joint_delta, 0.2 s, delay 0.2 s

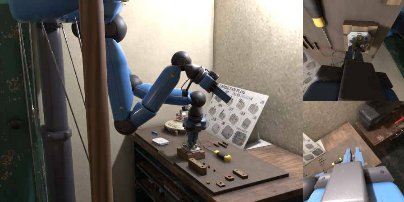R joints 27 1 144 1 -95 -1, 463 -405 348, 69 -33 -64, -43 -90 0, 14. L joints -47 37 51 -12 -98 -52, 474 -140 87, 4 26 -97, -99 15 0, 11. Torso joints 832. Base. Camera -318 -1448 638, 40 89 -23, 91 -41 -2

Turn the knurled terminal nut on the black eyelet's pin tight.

R500500499500501500500 L513528450538493689515 B500500500
